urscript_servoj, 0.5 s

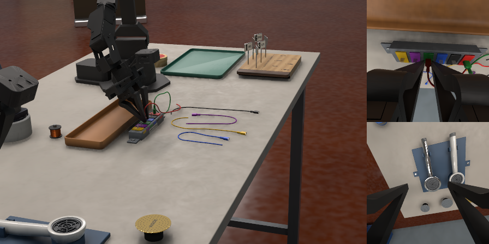R joints 0 -4 99 1 86 0, 395 -469 199, -2 1 -100, 1 100 1, 66. L joints 69 13 117 -39 50 102, 290 151 40, 50 6 -87, -13 99 0, 11. Camera 1020 -1024 542, -44 83 -35, 89 46 -3
servoj([-0.0037, -0.0654, 1.7304, 0.0105, 1.4924, 0.0060]) # right
rq_move(0) # right
servoj([1.2016, 0.2242, 2.0365, -0.6873, 0.8727, 1.7762]) # left
rq_move(211) # left

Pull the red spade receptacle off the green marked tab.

servoj([1.2020, 0.2242, 2.0284, -0.6799, 0.8868, 1.7750]) # left
rq_move(255) # left
